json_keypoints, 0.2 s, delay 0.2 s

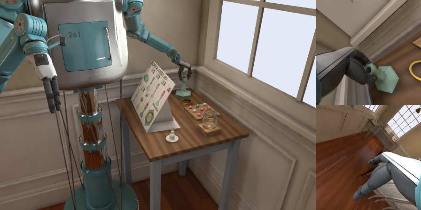R 433 -188 1212, 0 0 -100, 100 0 0, 96, tips 15 -12 123, 21 106 124, 4 106 125. L -177 687 916, 0 0 -100, 2 -100 0, 36, tips 16 -21 124, 21 -71 125, 4 -72 125. Base. Camera 1203 -237 1559, -79 41 -46, 46 89 1
{"right": {"points": [432.7, -188.4, 1332.3, 374.6, -188.3, 1212.3, 490.6, -188.3, 1212.3], "thumb": [15.0, -12.0, 123.1], "index": [21.2, 105.6, 124.3], "middle": [4.0, 106.3, 125.3]}, "left": {"points": [-177.0, 686.5, 1035.9, -176.4, 658.9, 915.8, -177.5, 715.0, 916.0], "thumb": [16.4, -20.8, 124.3], "index": [21.3, -71.2, 125.0], "middle": [3.9, -72.5, 124.9]}, "base": [0.0, 0.0, 0.000]}

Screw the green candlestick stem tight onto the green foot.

{"right": {"points": [432.8, -188.5, 1332.3, 374.8, -188.6, 1212.3, 490.8, -188.5, 1212.3]}, "left": {"points": [-177.5, 688.3, 1036.3, -171.6, 656.7, 916.4, -181.8, 719.3, 916.1], "thumb": [15.8, -15.8, 124.4], "index": [21.4, -76.3, 125.0], "middle": [3.9, -77.6, 125.0]}}
